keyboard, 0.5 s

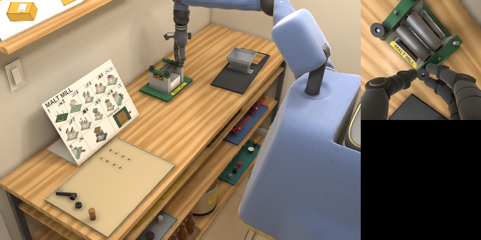R 9 1149 1919, -1 100 0, -16 0 99, 15, tips 0 -18 176, 15 20 179, -15 18 178. Base. Camera 1297, 0 63 78, 100 -1 0

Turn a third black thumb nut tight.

> d2 r1 w3 q50 z13 thumb 0 -6 0 index 0 4 0 middle 0 9 1
